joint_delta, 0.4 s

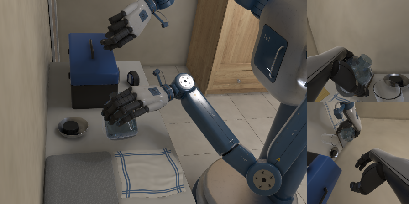R joints 112 51 -110 121 40 -41 3, 799 -150 316, 81 -22 -55, 25 97 -2, 62, tips 22 25 176, 33 108 178, 9 108 178, -14 57 94, -30 56 85. L joints 28 18 -45 114 -41 -84 79, 800 119 143, 73 9 -68, -56 -49 -67, 103, tips 21 2 178, 29 -120 178, 6 -124 178, -18 -125 173, -39 -121 155. Torso joints 332. Camera 950 1039 864, -24 -79 -57, -97 22 11

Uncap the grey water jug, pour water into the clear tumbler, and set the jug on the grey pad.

R500500500501500499500500t500500500i500500500m500500500r500500500l500500499 L503500497499501496488485t498462502i499524498m500513499r501507500l501505501
